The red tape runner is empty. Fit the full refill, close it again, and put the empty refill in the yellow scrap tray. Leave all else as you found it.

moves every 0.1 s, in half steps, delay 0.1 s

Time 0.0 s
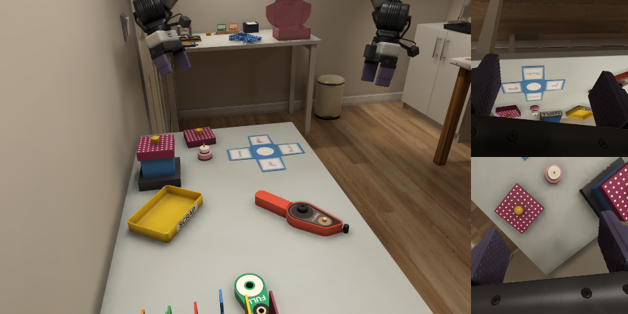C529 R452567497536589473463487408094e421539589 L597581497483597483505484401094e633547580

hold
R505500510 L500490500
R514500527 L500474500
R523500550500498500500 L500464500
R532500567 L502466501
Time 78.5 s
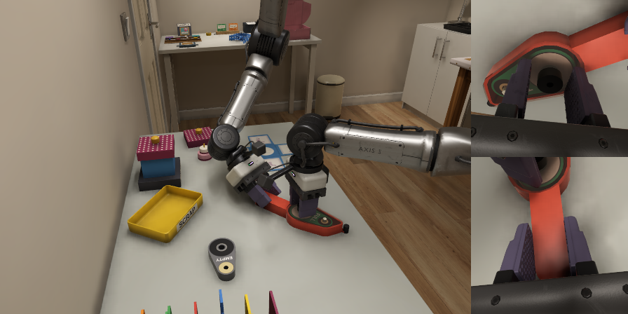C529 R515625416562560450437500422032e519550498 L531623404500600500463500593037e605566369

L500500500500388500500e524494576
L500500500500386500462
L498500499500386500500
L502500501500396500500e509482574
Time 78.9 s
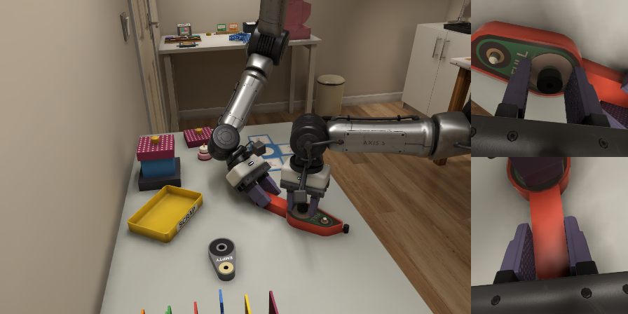C529 R515625416562560450437500422032e519550498 L531623403500600500406500535037e610565386

L500500500498434499500
L500500500498476499500
hold
hold
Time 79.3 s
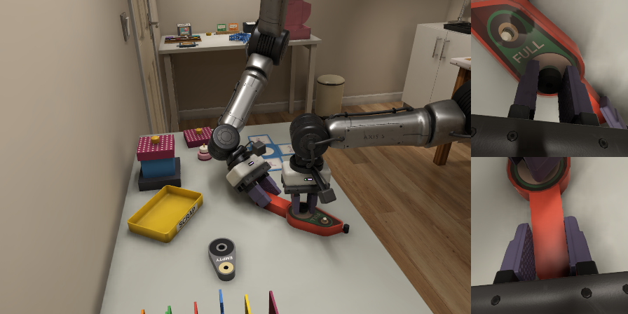C529 R515625416562560450437500422032e519550498 L531623404500600500400500496024e611562396

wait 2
L500500500500546500500
L500500500500592500500
L498500499500612500500e486518416
L500500500500614500500
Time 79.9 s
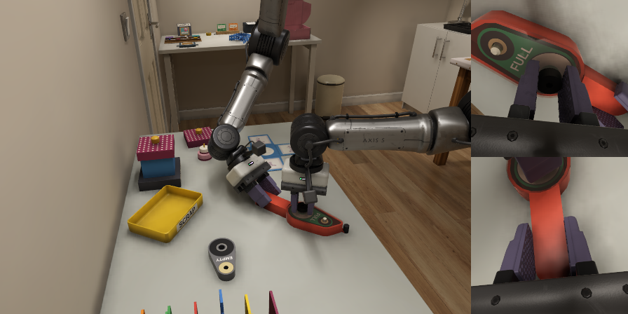C529 R515625416562560450437500422032e519550498 L531623404500600500404500528024e611564390

L500500500500612500500
L500500500500612500500e472504419
L500500500500612500500
L500500500500612500500
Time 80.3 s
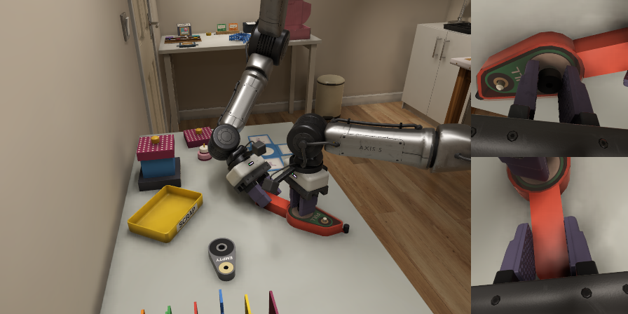C529 R515625416562560450437500422032e519550498 L531623404500600500456500590024e606566373

L502500501500612500500
L502500501500612500500e456488431
L500500500500610500500
L501500498500612500500
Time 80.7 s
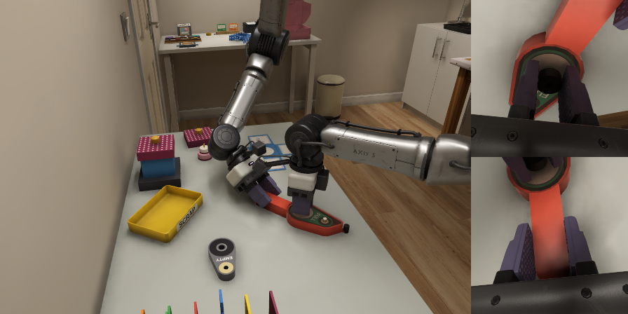C529 R515625416562560450437500422032e519550498 L531623404500600500546500589024e598564358

L501500498502612501500
L500500500500612500500
L500500500500612500500
L500500500500612500500
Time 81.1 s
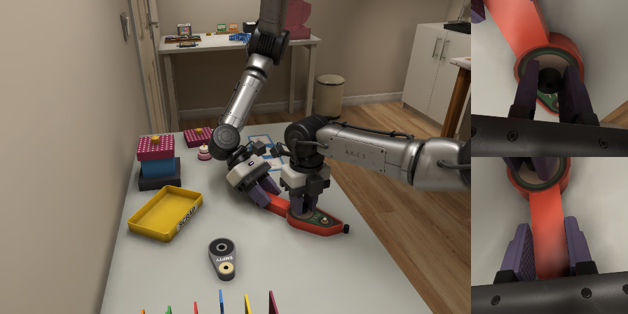C529 R515625416562560450437500423032e519550498 L531623404500600500597500526024e587560346

L500500500500610500500e437464461
L500500500500610500500
L500500500499612502500
L500500500502612501500
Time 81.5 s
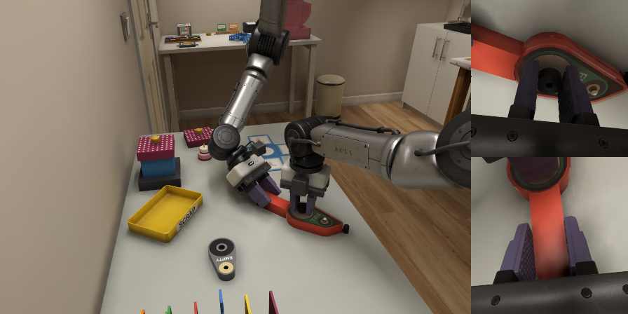C529 R515625416562560449437500423032e519550498 L531623404500600500590500456023e574553338

L500500500502612501500
L499500502500604500514
L499500502499570502500
L499500502501524503500
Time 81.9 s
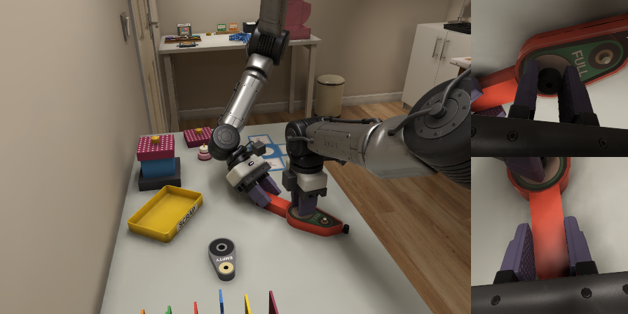C529 R515625416562560449437500423032e519550498 L531623403501600500530500405023e561544335

L501500503502462501500
L501498503500414500500
L502500501500392500500
L500500500500386500500
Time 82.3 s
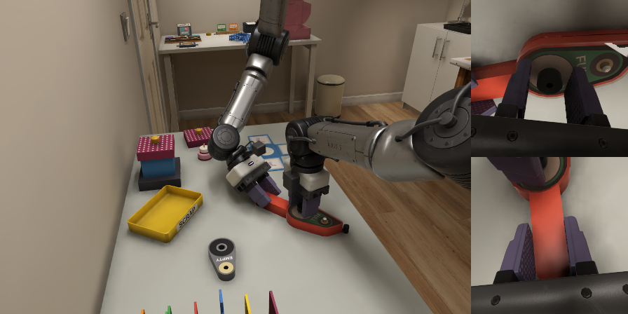C529 R515625416562560450437500422032e519550498 L531623404500600500547500412038e564546335

L500500500500386500500
L499500502500386500500
L500500500500388500500
L500500500500388500500e554530534
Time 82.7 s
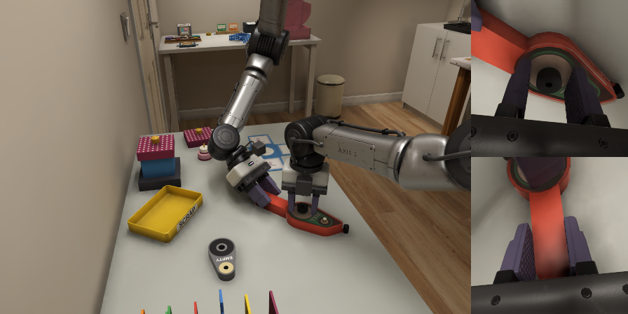C529 R515625416562560450437500422032e519550498 L531623404500600500599500486038e578555340

L500500500500388500500
L498500499500386500500
L500502500500386500500
L500502500500388500500
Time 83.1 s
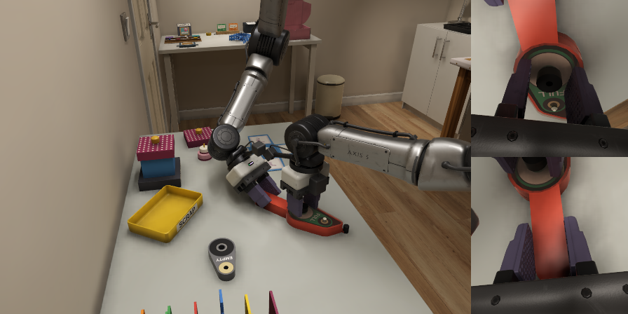C529 R515625416562560450437500422032e519550498 L531623404500600500583500556038e590561349

L500500500500388500500
L500500500500388500500e543512559
L499500502500388500500
L500500500498388499500
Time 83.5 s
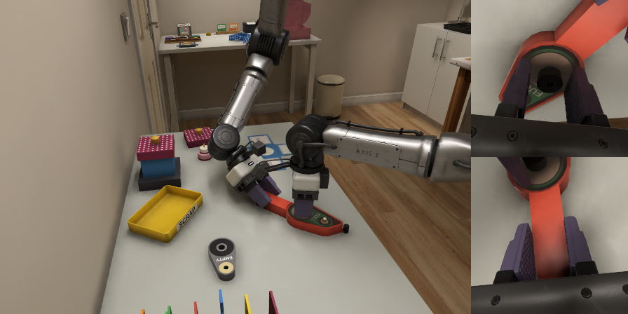C529 R515625416562560450437500422032e519550498 L531623404500600501504499600038e601565361

L502500501500386500500
L500500500499388502500e530498573
L500500500500388500500
L500500500500386500462
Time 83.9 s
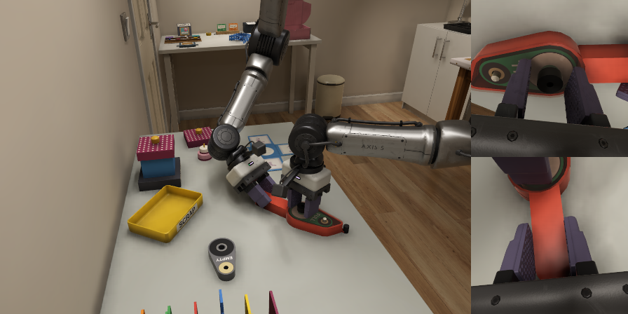C529 R515625416562560450437500422032e519550498 L531623403500600500429500570038e608566377

L500500500500388500500e516486580
L500500500500396500500
L500500500498434499500
L501500503498476499500
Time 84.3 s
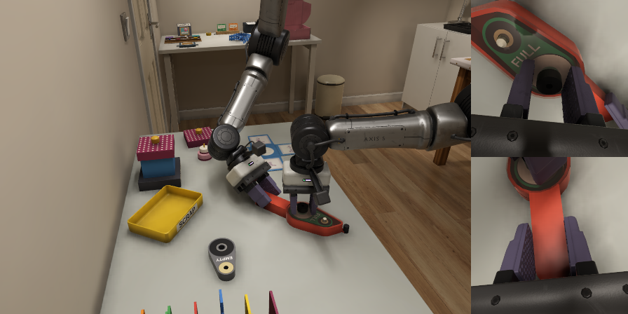C529 R515625416562560450437500422032e519550498 L532623404500600501400500500027e611563394

hold
hold
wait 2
L498498499500546500500e498512461
L498498499500592500500
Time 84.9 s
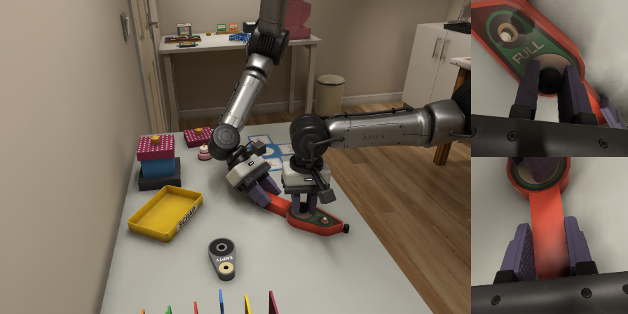C529 R515625416562560450437500422032e519550498 L532623404500600500400500496022e611562396

L499498497500612500500
L500500500502612501500e481512416
L499500502502612501500
L500498500500614500500
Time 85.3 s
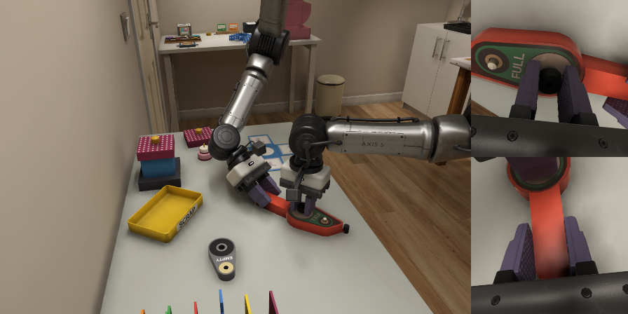C529 R515625416562560449437500423032e519550498 L531623404500600500417501556022e609565381

L500498500499614502500
L500498500501612503500e465496424
L500498500502612501500
L500498500500612500500
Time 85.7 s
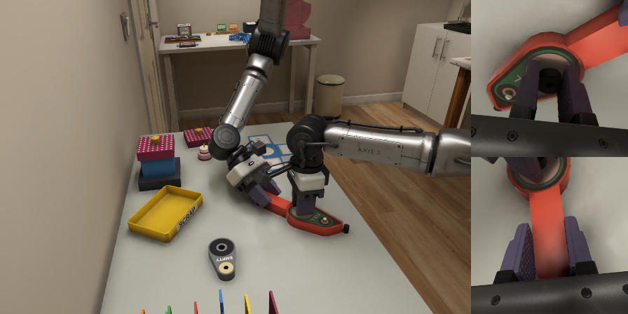C529 R515625416562560450437500423032e519550498 L531623404500600500495500600022e602566365

L500500500500612500500
L500500500500612500500
L500498500500612500500e444476442
L500498500500612500500
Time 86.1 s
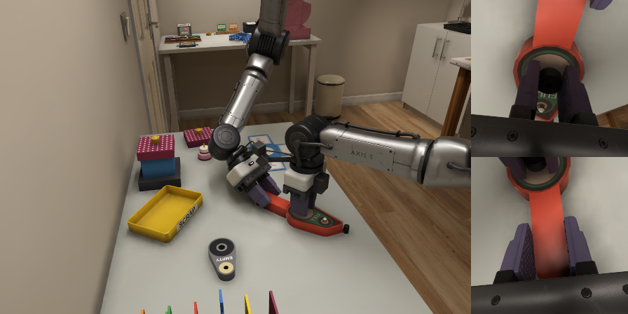C529 R515625416562560449437500423032e519550498 L531623404500600500571500571022e593563352

L500498500500612500500
L502500501500612500500
L502500501500612500500
L500498500499612502500
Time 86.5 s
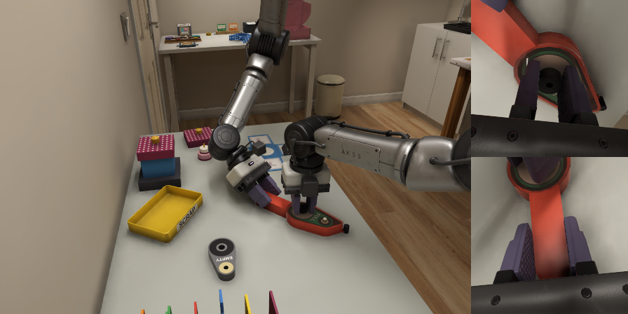C529 R515625416562560449437500423032e519550498 L531623404500600500600500496022e581557342

L500498500499612502500
L500498500500612500500
L499498502500612500500
L499500502502604501516
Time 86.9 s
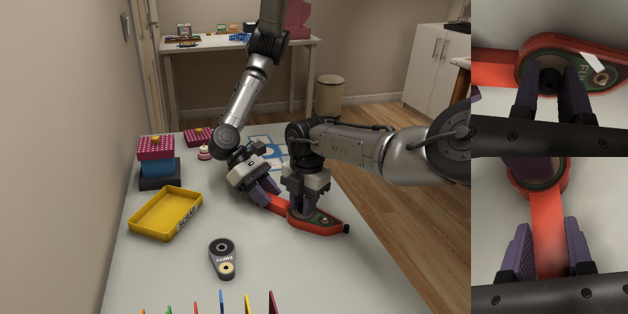C529 R515625416562560449437500422032e519550498 L531623404500600500564500423022e568549336

L500500500502570501500
L500498500500524500500
L500498500500462500500
L500500500500414500500
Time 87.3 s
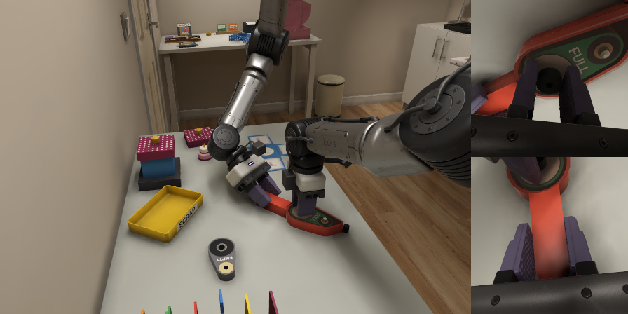C529 R515625416562560450437500422032e519550498 L531623404500600500519500402030e559543335

L502502501500390500500e558540510
L500500500499386502500
L498500499499388502500
L500500500500388500500
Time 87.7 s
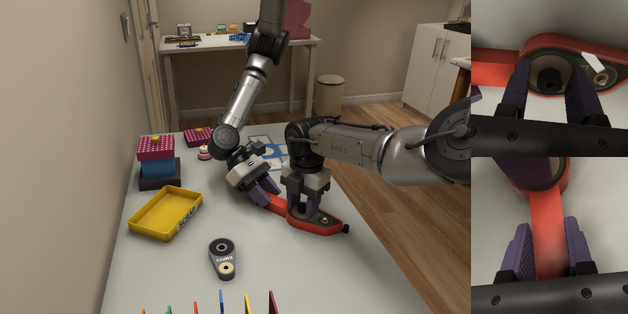C529 R515625416562560450437500422032e519550498 L531623404500600500572500431038e570551337

L500502500500386500500
L500500500500386500500
L500500500500388500500
L500500500500388500500
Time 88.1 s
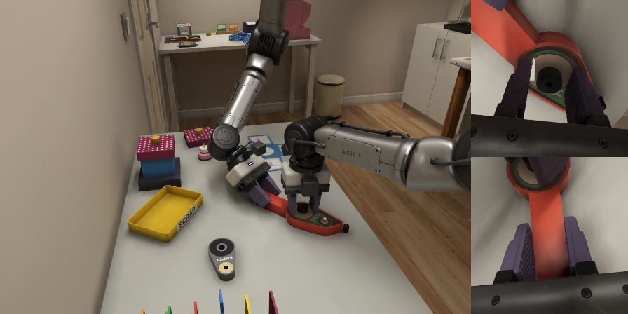C529 R515625416562560450437500422032e519550498 L531623404500600500598500517038e584558344

L500502500500388500500
L500500500500388500500e548518551
L500500500500388500500
L500500500500388500500
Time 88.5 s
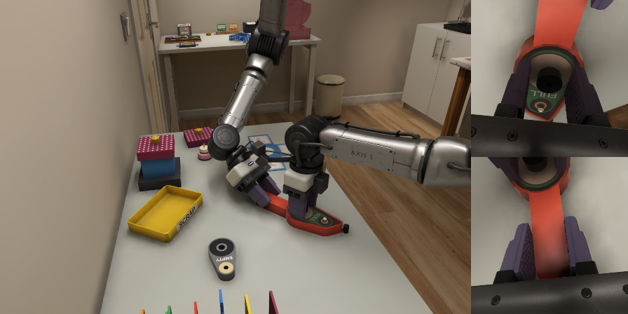C529 R515625416562560450437500422032e519550498 L531623404500600501553499585038e595564355

L502500501500386500500
L500500500498388499500e536506567
L500500500498388499500
L498500499500388500500
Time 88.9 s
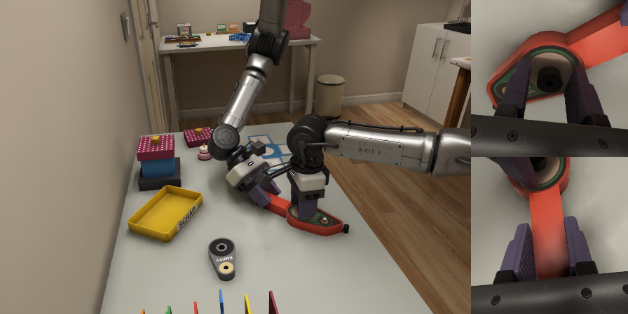C529 R515625416562560450437500422032e519550498 L532623404500600500473500596038e604566369

L500500500500388500500
L500500500499386502462e523492577
L500500500499388502500
L500500500500396500500
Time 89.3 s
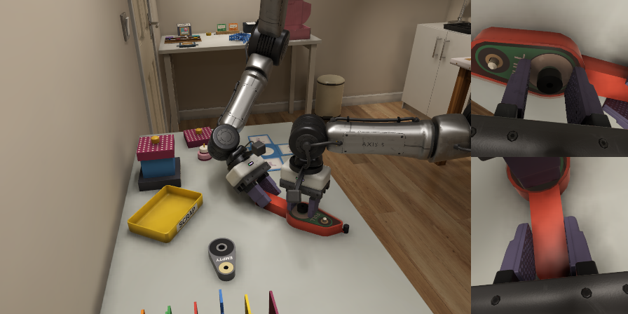C529 R515625416562560450437500422032e519550498 L531623404500600501416500554038e610565385

L500500500500434500500
L500500500498474499500
hold
hold
